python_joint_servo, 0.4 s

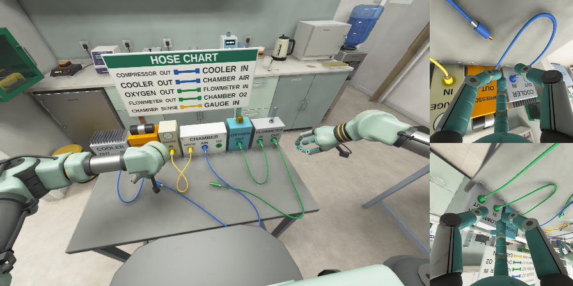R joints 55 84 -62 106 106 -57 -74, 497 -436 1027, 51 29 -81, -34 93 12, 18, tips 0 -34 147, 7 4 147, -8 4 147. L joints 74 34 -93 117 92 -134 93, 515 212 960, 45 39 -81, -76 64 -12, 18, tips 0 34 147, 8 -4 147, -8 -4 147. Torso joints 447. Base. Camera 107 -14 1485, 70 -11 -70, -15 -99 0
right.servo_j([0.966, 1.461, -1.075, 1.849, 1.857, -1.002, -1.288])
right.gripper.move(0.018)
right.move_thumb(0.000, -0.034, 0.147)
right.move_index(0.007, 0.004, 0.147)
right.move_middle(-0.008, 0.004, 0.147)
left.servo_j([1.298, 0.586, -1.629, 2.036, 1.610, -2.341, 1.629])
left.gripper.move(0.018)
left.move_thumb(0.000, 0.034, 0.147)
left.move_index(0.008, -0.004, 0.147)
left.move_middle(-0.008, -0.004, 0.147)
torso.move(0.447)
base.move(0.000, 0.000, 0.000)

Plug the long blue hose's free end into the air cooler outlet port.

right.servo_j([0.966, 1.463, -1.076, 1.854, 1.855, -0.998, -1.281])
right.gripper.move(0.017)
left.servo_j([1.325, 0.388, -1.741, 1.799, 1.772, -2.381, 1.969])
left.gripper.move(0.017)
left.move_thumb(0.000, 0.034, 0.146)
left.move_index(0.007, -0.004, 0.146)
left.move_middle(-0.007, -0.004, 0.146)
